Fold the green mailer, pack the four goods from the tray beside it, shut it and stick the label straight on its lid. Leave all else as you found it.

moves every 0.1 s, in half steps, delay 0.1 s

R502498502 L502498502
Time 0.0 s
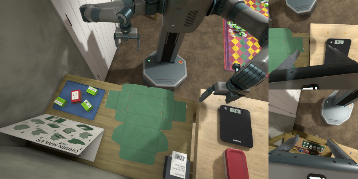C565 R485692421500600500600500493128e421653469 L603679319500600500600500493128e663625378

R502494502 L502494502
R502484502e500488496 L502484502e494488497
R502468502e500470496 L502468502e496472498
R504452502e500452496 L502452502e496456498
R504440502e500444496 L504440502e494446499
R502430502e501444490 L504430502e492440501
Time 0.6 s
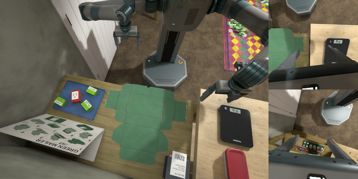C565 R485688421500600501600500493128e421648469 L602675319500600500600500493128e663620378

R502434502e501448492 L502434502e492444499
R502438502e501448494 L502440502e492448499
R502448500e500450496 L502450502e494454497
R502448500e500450496 L504450502e496452498
R502446502e500448496 L502446504e496450498
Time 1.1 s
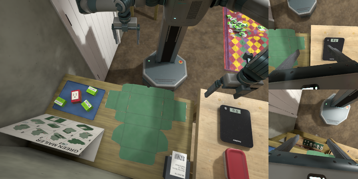C565 R485674421500600500600500493128e421636469 L603661319500600500600500493128e663607378

R502444502e500446498 L502444504e496448500
R502444502e500448496 L502444504e494448499
R504450502e500450498 L504450502e494452497
R504460502e500454500 L504462500e496460498
Re500470500 L504478500
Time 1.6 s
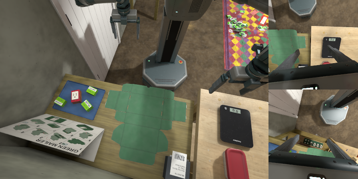C565 R485662421500600500600500493128e421624469 L602649319500600500600500493128e663595378

R502490502
L502496502
hold
hold
hold
R541502474500498500496 L516512544498486502492
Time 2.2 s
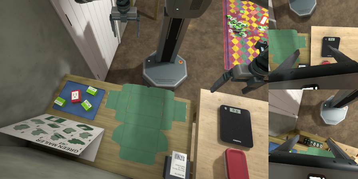C565 R485660421500600500600500493128e421620469 L603647319500600500600500493128e663592378

R578508445500496500493 L530528583496470502484
R608512420500494500500e552508336 L541540612496460502500
R617510413500494502496 L547544621496456504492
R615510415e568466358 L544542627496454504500e568506521
R612512418498496500497e575462371 L542542629496454504492e589512537
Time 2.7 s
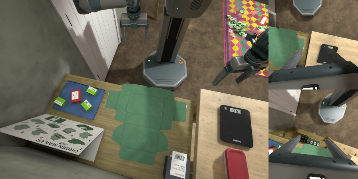C565 R500662409500600501600500496117e429622445 L608653334500600497599501514104e681593382

R610512418496496500500e580470379 L542540629496456504500e583512538
R613512416498494498496e590484382 L544542629496456504492e581512540
R615514415498494498500e595490389 L544544627498454504500e569512537
R613512412498494500497 L544544625498454504492e561512536
R613512412498494500500 L542542625498454504500e555512533
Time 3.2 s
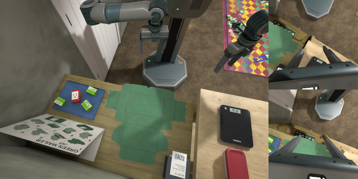C565 R525665390500600501600500500110e447616417 L618663362500600492588504546088e700595391

R613512414498494500496 L540540622496456502500e547512529
R613514414498494498500 L530528589498468502500e528512519
R611514414496494498497 L516514548e513506509
R611514414
R605514416496496500500
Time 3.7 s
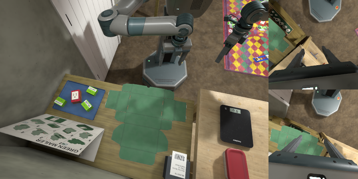C565 R550668370499600501600501505100e471616396 L625670384500599488572508569080e709596396

R574510441498496500500
R539504470
R509498493
hold
L496498504
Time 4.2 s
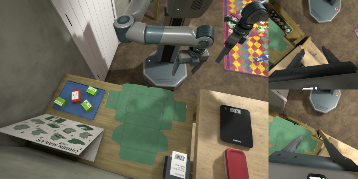C565 R565671358499600501600501507100e487617389 L626671384500599489572507569080e710596397

hold
hold
hold
R498496504
L498498504
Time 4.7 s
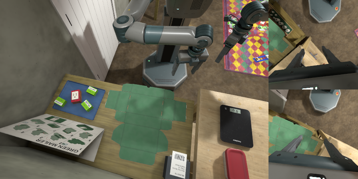C565 R565671358499600500600501507100e487617389 L625671384500599489572507569080e709596397

hold
hold
hold
hold
B505495494
B514486484
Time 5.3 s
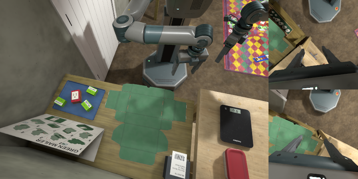C565 R564670358499600500600501507100e487617389 L625671384500599489572507569080e709596396

B525476472
B534468462
B539461455
B541458453
B540460454
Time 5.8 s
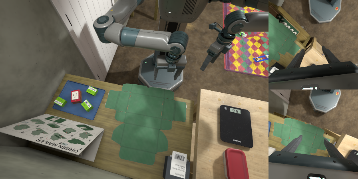C565 R533671349499600500600501496100e459617389 L597671367499599490579507560080e681596370

B536464458
B529471465
B521480475
B511490487
hold
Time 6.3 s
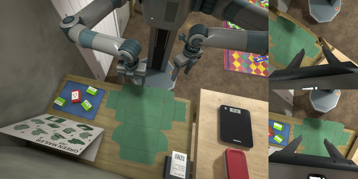C565 R492671343500600500598500482100e425617392 L557671352498599490587507549080e643596343

hold
hold
hold
hold
hold
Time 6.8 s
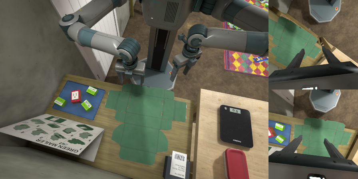C565 R492670343499600500598501481100e424617392 L558671352497599490587508548080e641596342

hold
hold
L502496504
hold
hold
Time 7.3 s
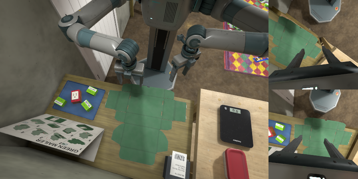C565 R491670343499600500598501481100e424617392 L557671352497599490587507548080e641596342

R511540491500500500497 L487520505498486502497
R522580480 L477544508495472506500
R531612471500500500497 L469560509495464508497
R531616467500500500494 L467564507495462510494
R533616469 L465562509495462510500
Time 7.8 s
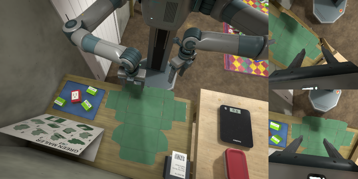C565 R494682339499600501598501481094e427623390 L554677352497599488580510559074e637600340

R531614473 L467562511495460510500
R526612478 L467562511493460507500e454542477
R518608484 L467562509493462507495e448544481
R511600491 L467562509493462509500e451546483
R502590498 L467562507495462510497
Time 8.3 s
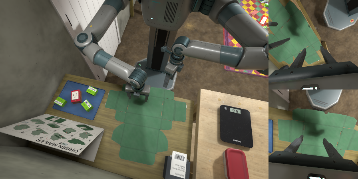C565 R501707333499600501598501481091e435638386 L546691354495598482558517580066e627609335

R500572502 L467560509495460510500
R500554502 L467562509495460508497
R500538502 L467562509495460508500
R500530502 L469558509495464508500
R500520502 L479538506495476506500
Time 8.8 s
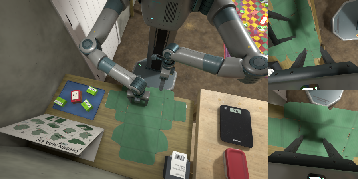C565 R501723332500600501598501481091e438646387 L539706355495597477530523593060e615622332

L491518505498488504500
R500508502500502500500
hold
hold
R500514502500500500500 L500528498
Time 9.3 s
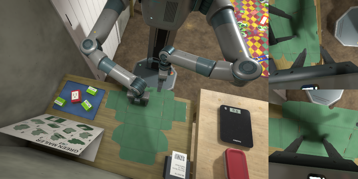C565 R501725332500600500598500481091e438647388 L537711356495597475519526595060e612628332

R500518502 L500556496
R498522502 L500572496e500546504
R498526502 L498564496
L499546494
L499530492
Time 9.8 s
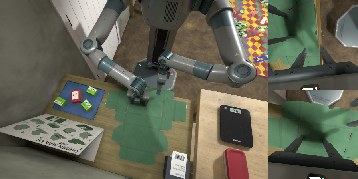C565 R501725332500600500598500481091e438648388 L537721355495597475519525595060e612635333

L499516488
L497504486
L497492488
L497482492498500500500
L497474492496500502500
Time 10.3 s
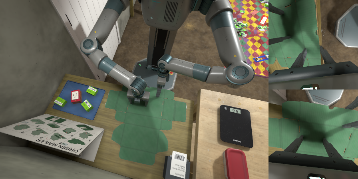C565 R501725332500600500598500481091e438648387 L537725353495597475519525595060e612637333

L497466492494500501500
L495458487492500503500
L494452483489500505500
L492446477487500507500e508466497
L491444471485500509500e512464497
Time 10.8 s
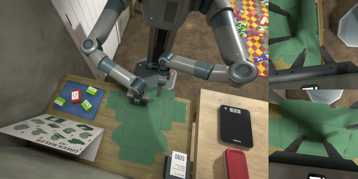C565 R501725332500600500598500480091e438648387 L536719351494596471519529594061e613633333

L490446463485498513500e518464500
L490452457487498515500e530474503
L489460449489498515500
L489470445492500515500
L490482441495500514500
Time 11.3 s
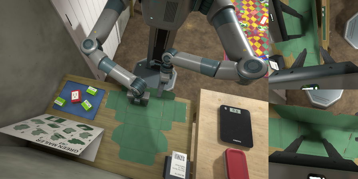C565 R501725332500600500598500480091e438648387 L535709344487592462516540591060e617627333

L488492439499500512500
L490502439499498508500
L490512441499498506500
L491520447e510510503
L492522457498500504500e506510503
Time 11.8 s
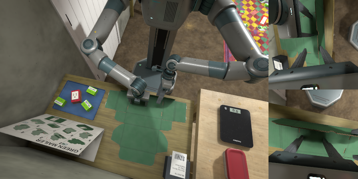C565 R501725332500600500598500480091e438648387 L532707332479590462512541590060e625627334

L495518473e504504500
L497510486e500504500
hold
hold
L500500498
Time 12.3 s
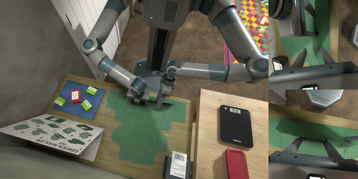C565 R501725332500600500598500480091e438648387 L531710326478590461511542590060e626628335

L502498504
L505482531
L512466559500500498500
L514456580501500494500
L517454574501500490505
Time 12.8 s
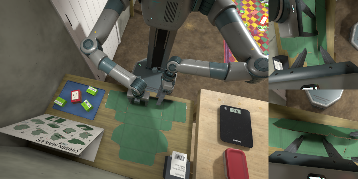C565 R501725332500600500598500480091e438648387 L533707333478590461511542590060e626627335

L521462528511496489500
L525472474525492492506e530460505
Re504512502 L525484428533488495500e545464510
Re502514504 L519492405534488497509e535476509
L508506394530486497500e508492503
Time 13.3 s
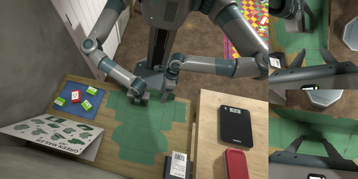C565 R501725332500600500598500480091e438648387 L538700331486595474509528596081e628620335

L497516387525486494510
L487524386519486494500
L481528386515486493510
L479530383513486493500
L477532383513488493510
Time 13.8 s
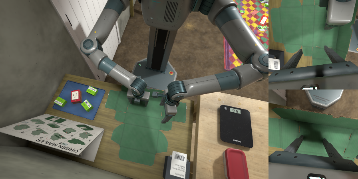C565 R501725332500600500598500480091e438648387 L536705306492599490499510600100e624620334

L479532387513488491500
L480530392511488493508
L481528402509488493500
L484528412507490495500
L485530424507492495500
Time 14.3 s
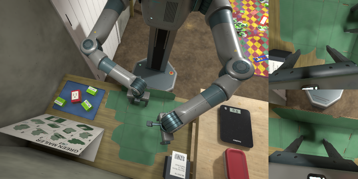C565 R501725332500600500598500480091e438648387 L532711282497600501490499600118e603627332

L488542437505494494500
L489556449
L491562465
L496548482
L499532494
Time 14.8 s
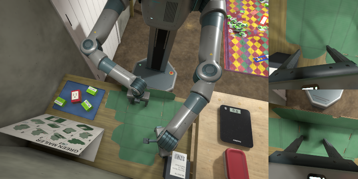C565 R501725332500600500598500480091e438648387 L529722269499600505487495599118e578636335

L500522500
L500516504
hold
hold
hold
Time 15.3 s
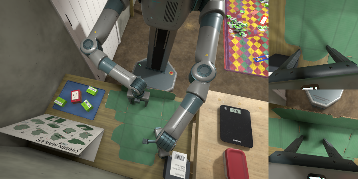C565 R501725332500600500598500480091e438648387 L529725269500600503487497599118e574639337

L501504508
L501502512
L498502518
L498500520
hold
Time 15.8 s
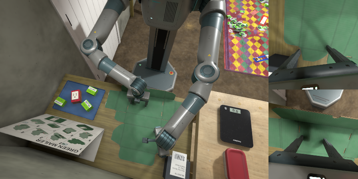C565 R501725332500600500598500480091e438648387 L529725270500600502487498599118e577638336

hold
hold
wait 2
L499496508
L499490508
L499480508
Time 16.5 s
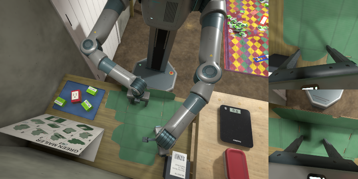C565 R501725332500600500598500481091e438648387 L529725270500600502487498599119e579638335

L499470510
L499462510
L499456512
L499450514
L500448516502502500500
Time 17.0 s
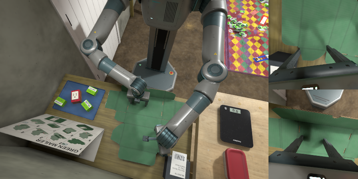C565 R501725332500600500598500481090e438648387 L529716271500600502487498599119e584633334

L502450518
L502450520502504500500
L502452522502504500500
L504452524502504500500
L503452526502504500500
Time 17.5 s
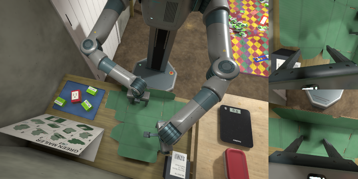C565 R501725332500600500598500481090e438648388 L530707274500600502489498599119e589627332

L503454528502506500500
L505454531
L505458531504506500500
L504472524
hold
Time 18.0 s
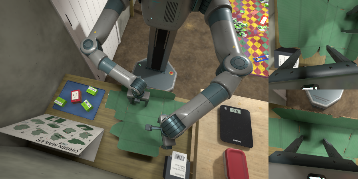C565 R501725332500600500598500481090e438648387 L532697279500600502492498600119e597621332

hold
L497500506
hold
L498502504
L497506492
L496514476502498500500
L495534463500496500500
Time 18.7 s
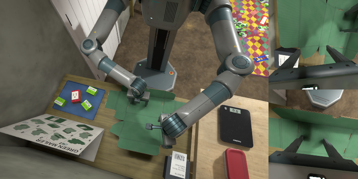C565 R501725332500600500598500481090e438648387 L532696279500600503492497600119e597620332

L494556457500494500500
L492576459500494498500
L491586465
L491592473498496500500
L494592483498496500500
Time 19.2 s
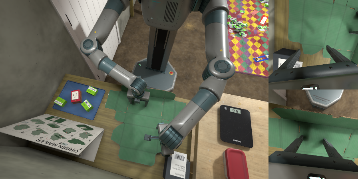C565 R501725332500600500598500481090e438648387 L530708271500600505489495599118e584629333

L497580492
L498562498
L498534500
L500516502
L499500506500500500500
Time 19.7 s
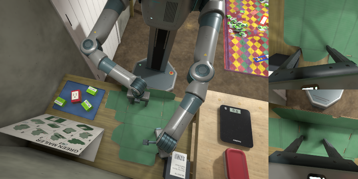C565 R501725332500600500598500481090e438648387 L529725268500600504487496599118e572639337

L499498512502500500500
L498498518
L498498520
L500492516502500500500
L501480510
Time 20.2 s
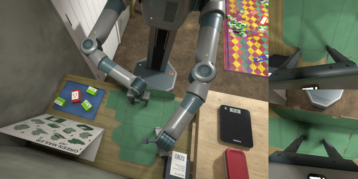C565 R501725332500600500598500481090e438648387 L529725270500600505487495599118e575639336

L501466510506500501500
L501452512508500501500
L503444514510500501500
L502440516512502501500
L504440518512502501500
